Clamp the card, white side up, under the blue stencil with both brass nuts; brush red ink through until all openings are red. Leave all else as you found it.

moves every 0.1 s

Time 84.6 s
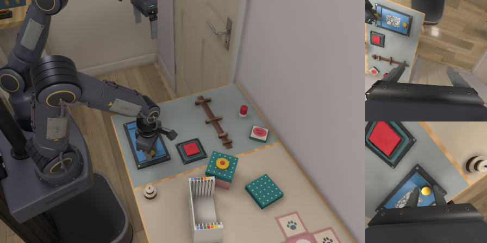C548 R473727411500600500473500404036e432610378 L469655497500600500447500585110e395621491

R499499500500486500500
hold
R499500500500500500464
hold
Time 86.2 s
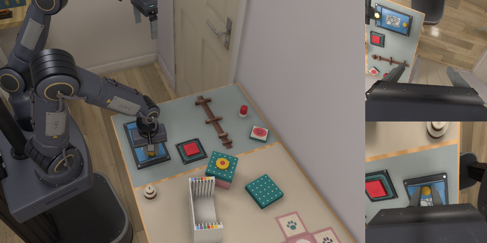C548 R473727411500600500401500484025e431609382 L469655497500600500447500585110e395620491

R499499500500557500500
R499499500500558500500
R499499500500557500500e496498513
R499499500500557500500
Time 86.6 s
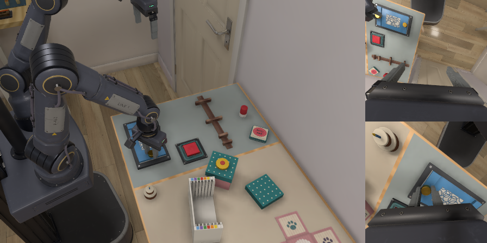C548 R474727411500600500419500559025e430609386 L469655497500600500447500585110e395620491

R499499500500556500500
R499499500500558500500
R498499500501556500500e494498518
R498499500501556500500
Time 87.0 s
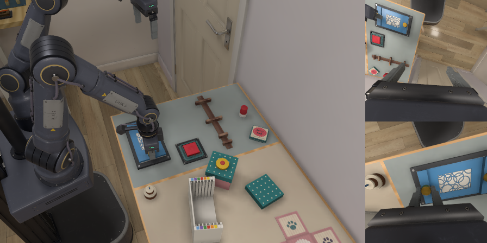C548 R474727411500600500487500599025e427608392 L469655497500600500447500585110e395620491

R498499500500556500500
R498499500500557500500
R498499500500557500500
R498499500500556500500
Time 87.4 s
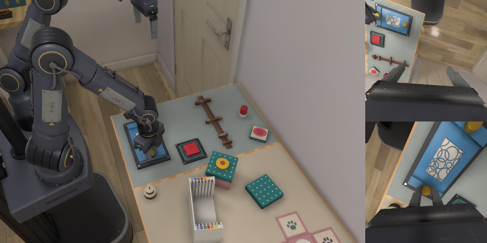C548 R474727411500600500562500578025e425608401 L469655497500600500447500585110e395620491

R498499500500556500500
R498499500500557500500
R499499500500558500500
R499499500500556500500
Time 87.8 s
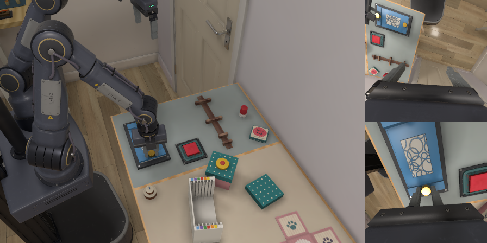C548 R474727411500600500600500510025e422610412 L469655497500600500447500585110e395620491

R499499500500553500500
R499499500500534500500
R499499500500513500500
R499499500500502500500
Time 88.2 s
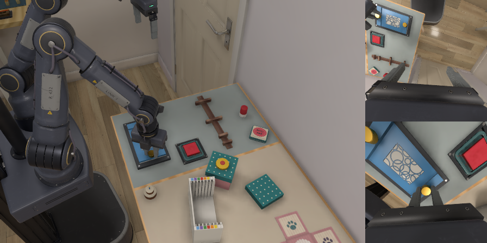C548 R473727411500600500595500470025e420612421 L469655497500600500447500585110e395620491

hold
R499499500500503500500
R499499500500522500500
R499499500500543500500
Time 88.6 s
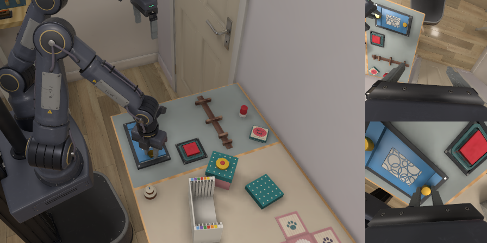C548 R473727411500600500588500452025e419613423 L469655497500600500447500585110e395620491

R499499500500555500500
R499499500500557500500
R499499500500556500500
R499499500500557500500
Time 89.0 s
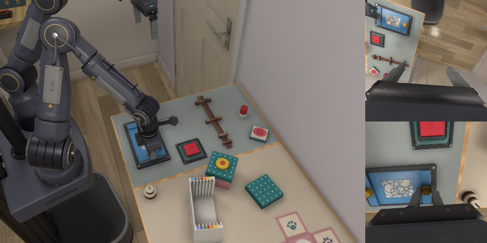C548 R474727411500600500528500404026e417620436 L469655497500600500447500585110e395620491

R499499500500558500500
R499500500500554500500
R499500500500536500500
R498500500500515500500
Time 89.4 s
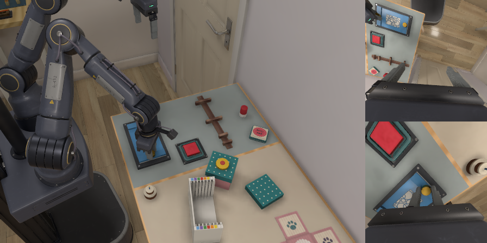C548 R474727411500600500468500405025e416629447 L469655497500600500447500585110e395620491

hold
hold
R499500500500501500520
hold
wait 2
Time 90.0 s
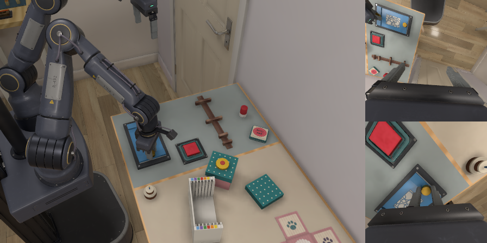C548 R474727411501600500467500405029e416629447 L469655497500600500447500585110e395620491

hold
hold
R499498499e500503502
R499493499500499500500e497504504
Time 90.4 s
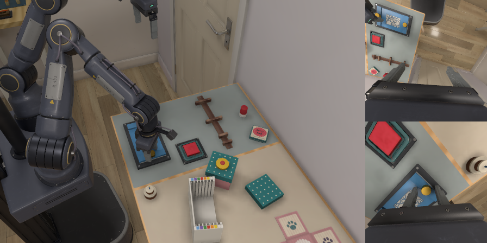C548 R473727411500600500467500406045e416629447 L469655497500600500447500584110e395620491

R499487500500498500500e494504505
R499481500500492500500e492502504
R499479499500486500500e491497499
R499482499500486500500
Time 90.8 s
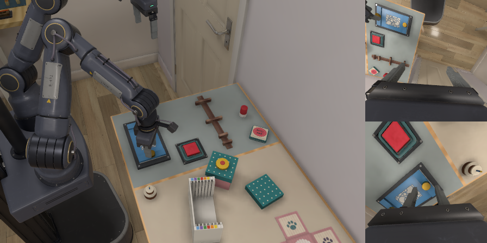C548 R473720411500600500480500402045e412630448 L469655497500600500447500585110e395620491

R499486500500486500500
R499492500500472500500
R499496500500456500500
R499498499500446500500e500471463
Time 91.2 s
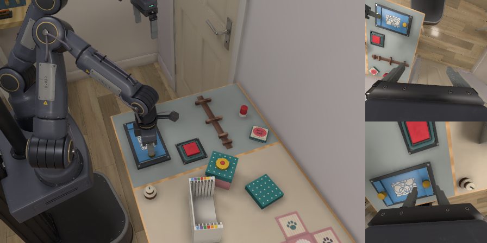C548 R473717411500600500526500403045e410624442 L469655497500600500447500585110e395620491

R499497499500444500500
R499497500500444500500
R500498500500444500500
R500498500500444500500
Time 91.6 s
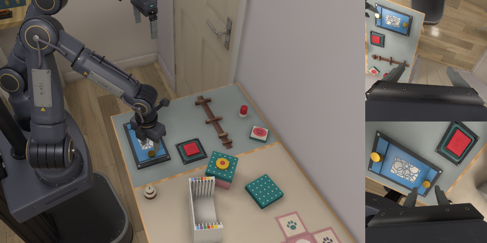C548 R473716411500600500588500452045e410613426 L469655497500600500447500585110e395620491

R499497499500447500500
R499492500499464500500
R501487500498480500510
R510486506497487498500
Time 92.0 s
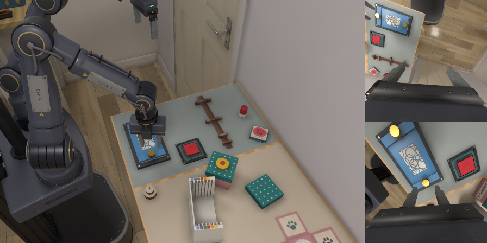C548 R474713411500600498600500496045e410609416 L469655497500600500447500585110e395620491

R520488512496485497500
R529492517495482497500
R534495519495481496500
R536497520496481496500
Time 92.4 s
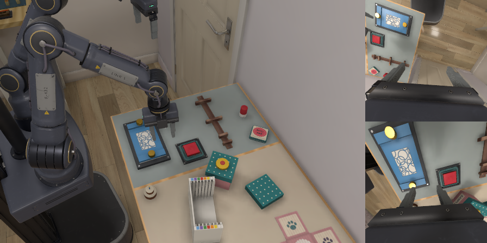C548 R487710418506600492598495521055e415611420 L469655497500600500447500585110e395620491

R536497521496482495500
R538498522496481495500
R537499522496481495500
R538499522496481495500
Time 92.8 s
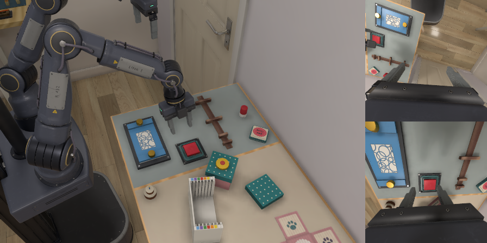C548 R502710427515598489588492547055e423615425 L469655497500600500447500585110e395620491

R538499522496481495500
R538499522496481495500
R538498523496481495500
R538498523496481495500
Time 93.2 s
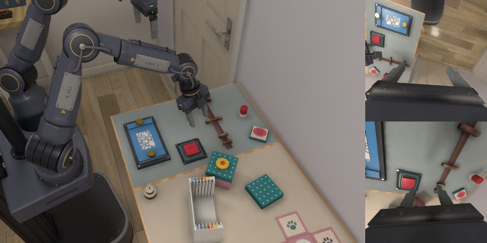C548 R519709437524596488572491569055e432621429 L469655497500600500447500585110e395620491

R538498522496481495500
R537499522496481495500
R538499523496481495500
R538498523496481495500
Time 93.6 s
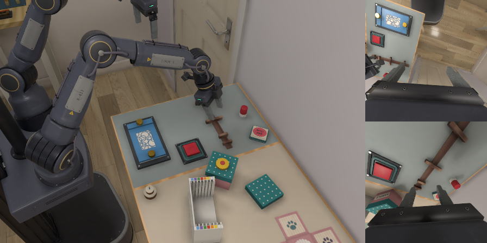C548 R535709446533594490550492586055e442628432 L469655497500600500447500585110e395620491

R538498523496481495500
R537498523496481495500
R537499523496481495500
R537499523496480495500
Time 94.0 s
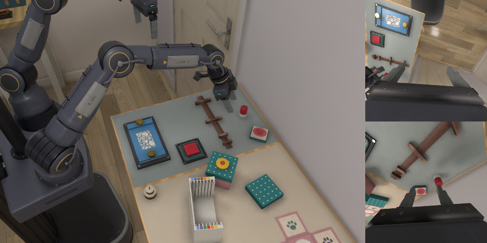C548 R551709455541591494524495597055e453638433 L469655497500600500447500585110e395620491

R535501522496481495500
R532504520496481494500
R527507518497482495500
R516511511498488496500
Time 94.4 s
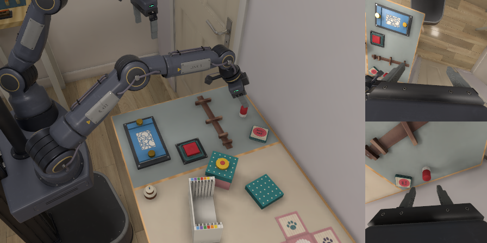C548 R563712463547588501498500600055e463650433 L469655497500600500447500585110e395620491

R505512504500495498500
R499508501
hold
hold
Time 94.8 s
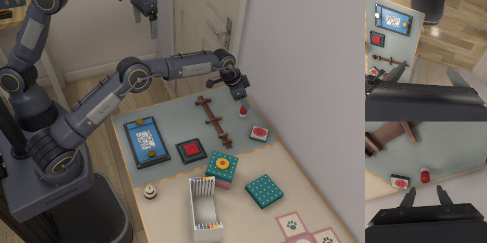C548 R564715464548588502496500600055e464652433 L469655497500600500447500585110e395620491

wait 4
R498499499
hold
hold
hold
R499505499
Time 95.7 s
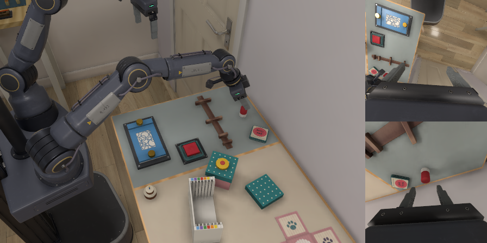C548 R564715464548588502496500600055e464652433 L469655497500600500447500585110e395620491

R499511499
R499518499
R498521500
R498519500
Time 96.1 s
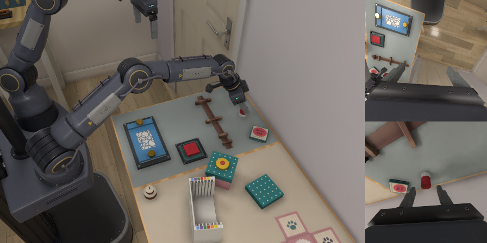C548 R564721463548588502496500600055e464654433 L469655497500600500447500585110e395620491

R499514499
R499507499
hold
hold
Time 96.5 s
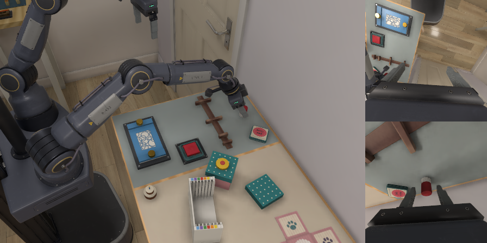C548 R564726463548588502496500600055e464655434 L469655497500600500447500585110e395620491

R499499500500499500460
R499499500500499500460
R499499499500500499460
hold
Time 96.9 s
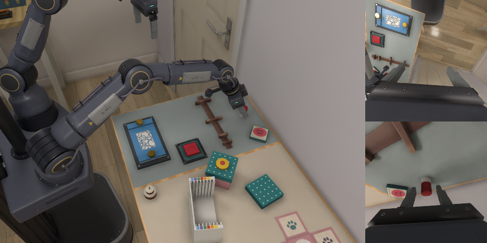C548 R564726463548588502496500600045e464655434 L469655497500600500447500585110e395620491

R499499500500500500460
R499499500500500500462
hold
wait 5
R499493499
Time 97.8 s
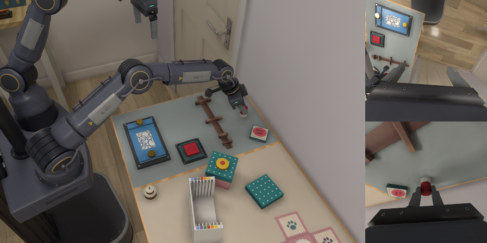C548 R564726463548588502496500600026e464655434 L469655497500600500447500585110e395620491

R498485499500501500500
R495473496500504500500
R489467492500508500500
R477473481500511500500e477471505
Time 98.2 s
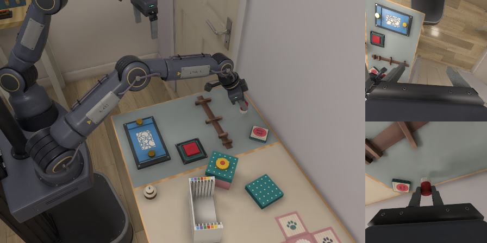C548 R562717462548588500501500600026e462650433 L469655497500600500447500585110e395620491

R464484469500514500500
R457493463500515500500
R454496462499515500500
R455499462499514501500
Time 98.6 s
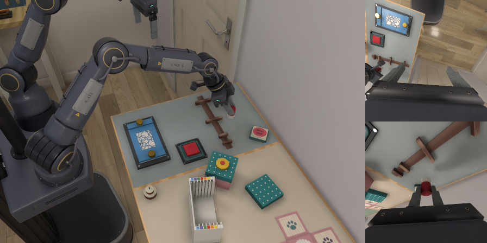C548 R546713449548587490521500598026e447634435 L469655497500600500447500585110e395620491

R455499463500514501500
R456500463500514500500
R455500462499514500500
R456500463499514500500
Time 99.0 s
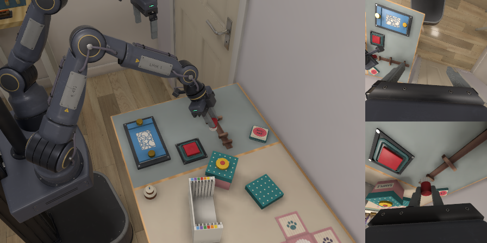C548 R528713433545588481540500592026e433624434 L469655497500600500447500585110e395620491

R456500463500514501500
R460502467500513501500
R466505472499511500500
R479510483499507500500
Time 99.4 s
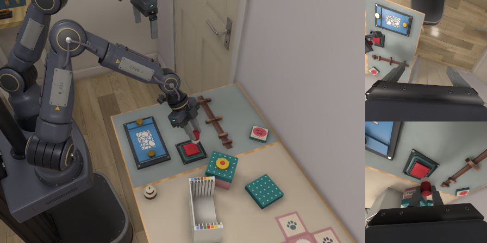C548 R512714420540588474555500583026e422620433 L469655497500600500447500585110e395620491

R491512493
R499509499500501500500
hold
hold
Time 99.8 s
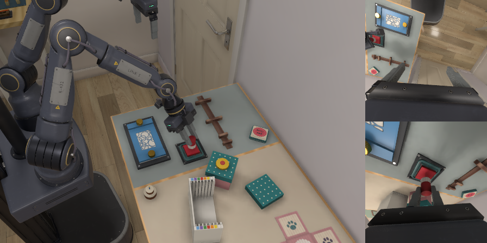C548 R510718418539588472558500582026e423621435 L469655497500600500447500585110e395620491

hold
R498503501
R498508502
R497511502
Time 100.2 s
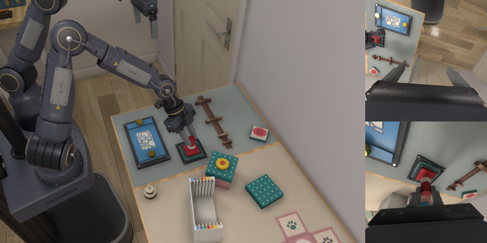C548 R510719419539588472558500582026e423621436 L469655497500600500447500585110e395620491

R497509502
R494505500
R493502498
R497502495
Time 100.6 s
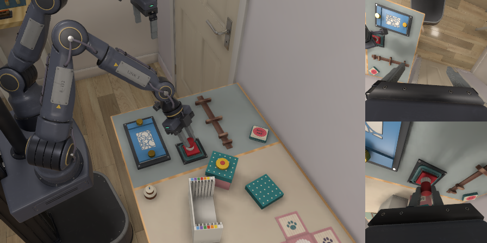C548 R508721419540587472558500582026e423622437 L469655497500600500447500585110e395620491

R503502494
R508502497
R508502503
R504502508
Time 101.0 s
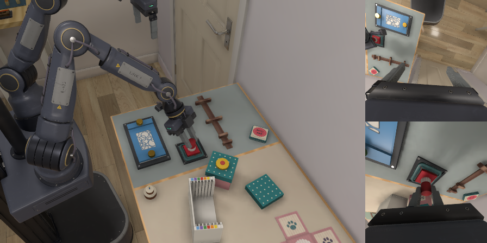C548 R510721419539588472558500582026e425623436 L469655497500600500447500585110e395620491

R498502509
R493502506
R490502501
R490502495
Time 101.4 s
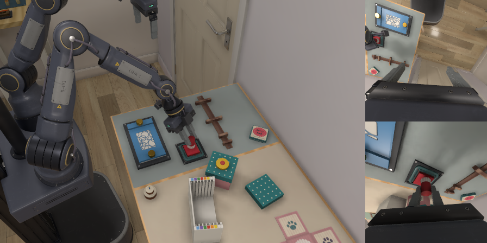C548 R509721421540587472558500582026e423623438 L469655497500600500447500585110e395620491

R493502491
R500502490
R505502491
R508502497
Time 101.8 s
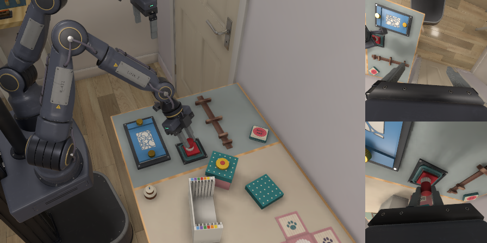C548 R509721418539588472558500582026e423622436 L469655497500600500447500584110e395620491

R508502502
R506502503
hold
hold
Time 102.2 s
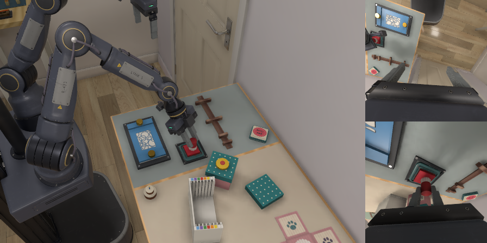C548 R511721419539588472558500582026e425623437 L469655497500600500447500585110e395620491

hold
R499495499
R498487499e494497498
R493473500
R485465501
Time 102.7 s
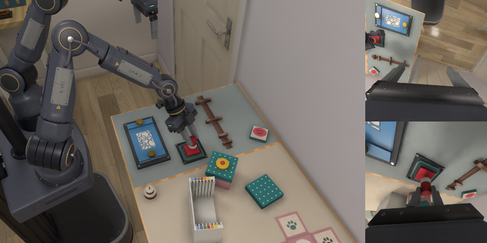C548 R510717419539588472558500582026e422621435 L469655497500600500447500585110e395620491

R467472501
R451485501
R442496502
R444501501
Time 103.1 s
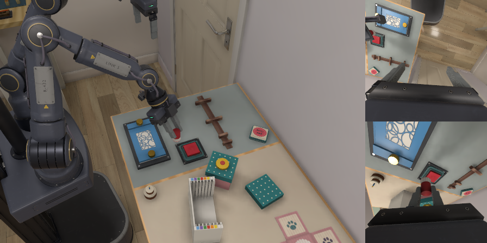C548 R494709420540588473558499582026e404615431 L469655497500600500447500585110e395620491

R450511501
R462519501
R479521500
R492517500
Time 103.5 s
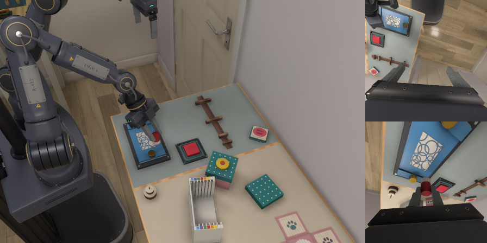C548 R478715421540587472558500582026e392616432 L469655497500600500447500585110e395620491

R499510499
hold
R499500499
hold
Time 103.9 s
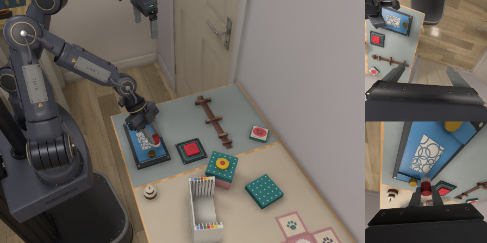C548 R478718420539588472558500582026e394617433 L469655497500600500447500585110e395620491

R499500500
R499503500
R499507500
R500510500
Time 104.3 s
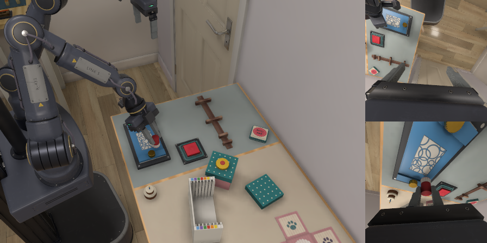C548 R478719421539588472558500582026e394618434 L469655497500600500447500585110e395620491

R499509503
R491506522500500501500
R483502542
R477501555
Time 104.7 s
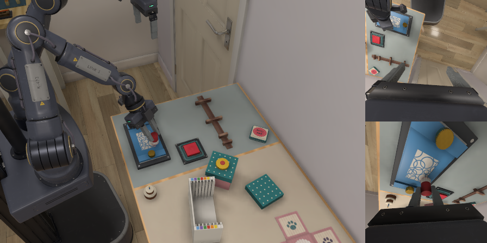C548 R475722429539588472558500581026e391621438 L469655497500600500447500585110e395620491

R477501554
R482501534
R490501507
R502501477
